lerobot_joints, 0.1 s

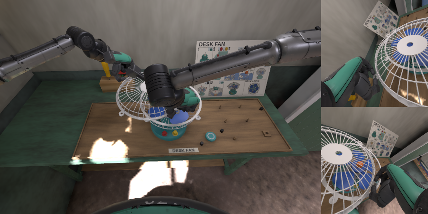R joints 102 24 -108 122 67 -102 139, 378 -55 1055, 0 0 -100, 74 -67 0, 5, tips 17 32 106, 18 60 108, 6 45 62, -10 43 56, -22 42 51. L joints 73 48 -73 92 79 -56 -2, 553 140 1056, 0 0 -100, -73 69 0, 5, tips 18 -32 107, 18 -59 109, 6 -44 63, -10 -43 56, -22 -42 52. Torso joints 373. Base. Head 0 49. Camera 88 0 1428, 64 0 -77, 0 -100 0
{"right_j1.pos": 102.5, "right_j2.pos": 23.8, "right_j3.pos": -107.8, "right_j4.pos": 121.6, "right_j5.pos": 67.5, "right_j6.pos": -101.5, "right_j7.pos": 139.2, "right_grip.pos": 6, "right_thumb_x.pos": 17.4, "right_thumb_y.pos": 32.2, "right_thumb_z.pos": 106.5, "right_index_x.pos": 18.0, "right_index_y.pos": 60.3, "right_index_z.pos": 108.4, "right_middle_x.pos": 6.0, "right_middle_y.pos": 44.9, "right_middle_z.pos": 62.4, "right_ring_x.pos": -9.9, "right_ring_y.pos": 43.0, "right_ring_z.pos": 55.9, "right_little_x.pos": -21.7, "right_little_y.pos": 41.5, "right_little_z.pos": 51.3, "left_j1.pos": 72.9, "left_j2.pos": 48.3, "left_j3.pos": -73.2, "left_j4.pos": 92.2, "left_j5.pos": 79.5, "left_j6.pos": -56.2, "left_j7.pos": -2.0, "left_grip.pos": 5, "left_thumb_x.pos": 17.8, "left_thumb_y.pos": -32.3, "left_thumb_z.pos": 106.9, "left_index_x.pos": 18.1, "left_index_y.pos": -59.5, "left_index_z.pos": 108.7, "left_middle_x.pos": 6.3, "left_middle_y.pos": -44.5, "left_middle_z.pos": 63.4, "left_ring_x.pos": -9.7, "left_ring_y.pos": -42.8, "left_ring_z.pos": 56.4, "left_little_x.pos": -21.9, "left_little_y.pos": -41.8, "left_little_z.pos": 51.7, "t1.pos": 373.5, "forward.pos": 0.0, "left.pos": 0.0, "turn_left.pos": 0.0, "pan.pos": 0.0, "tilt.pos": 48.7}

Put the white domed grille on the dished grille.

{"right_j1.pos": 103.3, "right_j2.pos": 32.2, "right_j3.pos": -110.0, "right_j4.pos": 126.6, "right_j5.pos": 64.4, "right_j6.pos": -100.1, "right_j7.pos": 136.4, "right_grip.pos": 0, "right_thumb_x.pos": 18.4, "right_thumb_y.pos": 38.2, "right_thumb_z.pos": 103.3, "right_index_x.pos": 19.1, "right_index_y.pos": 53.4, "right_index_z.pos": 104.9, "right_middle_x.pos": 6.0, "right_middle_y.pos": 44.9, "right_middle_z.pos": 62.3, "right_ring_x.pos": -10.1, "right_ring_y.pos": 43.3, "right_ring_z.pos": 55.6, "right_little_x.pos": -21.3, "right_little_y.pos": 41.5, "right_little_z.pos": 51.3, "left_j1.pos": 73.3, "left_j2.pos": 43.1, "left_j3.pos": -74.0, "left_j4.pos": 91.5, "left_j5.pos": 75.2, "left_j6.pos": -56.5, "left_j7.pos": 3.3, "left_grip.pos": 0, "left_thumb_x.pos": 18.6, "left_thumb_y.pos": -39.3, "left_thumb_z.pos": 103.5, "left_index_x.pos": 19.4, "left_index_y.pos": -52.8, "left_index_z.pos": 105.4, "left_middle_x.pos": 6.3, "left_middle_y.pos": -44.5, "left_middle_z.pos": 63.3, "left_ring_x.pos": -9.8, "left_ring_y.pos": -43.0, "left_ring_z.pos": 56.1, "left_little_x.pos": -21.7, "left_little_y.pos": -41.8, "left_little_z.pos": 51.8, "t1.pos": 373.7, "forward.pos": -0.1, "left.pos": -0.1, "turn_left.pos": 0.0, "pan.pos": 0.0, "tilt.pos": 48.6}
